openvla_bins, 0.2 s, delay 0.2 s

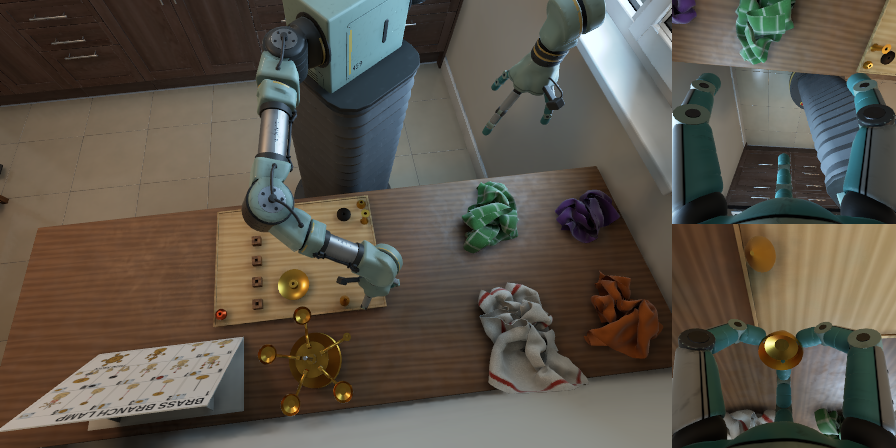R 107 185 940, 2 40 92, 44 -83 35, 36, tips 0 -30 132, 21 11 132, -21 12 132. L 414 -269 774, 2 39 92, -75 61 -24, 142, tips 0 82 147, 71 -41 147, -71 -41 147. Base. Camera 1010, -2 -39 -92

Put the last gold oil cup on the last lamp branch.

120 127 93 128 128 128 38 128 128 128 128 128 128 128 128 128 128 128 128 128 128 128 255 128 128 128 128 128 128 128 128 128 128 128 128
